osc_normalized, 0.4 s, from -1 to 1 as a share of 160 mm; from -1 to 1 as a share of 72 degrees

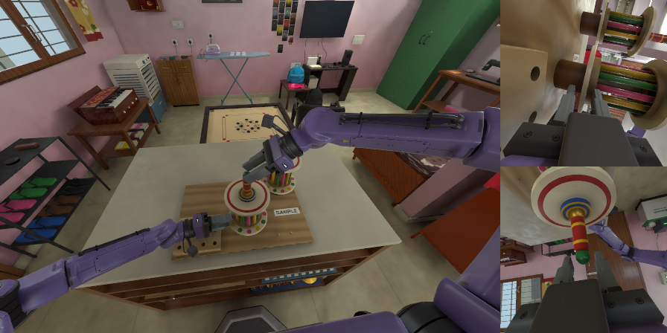R 452 -54 321, 6 76 -65, -100 8 0, 38. L 442 26 80, 15 -98 -14, 2 -14 99, 30. Base. Camera 131 -12 661, 71 -10 -70, -14 -99 0

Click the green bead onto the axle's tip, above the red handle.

[-0.025, -0.306, 0.284, 0.000, 0.000, 0.000, 0.19, -0.061, 0.422, 0.163, 0.000, 0.000, 0.000, 0.37, 0.000, 0.000, 0.000]
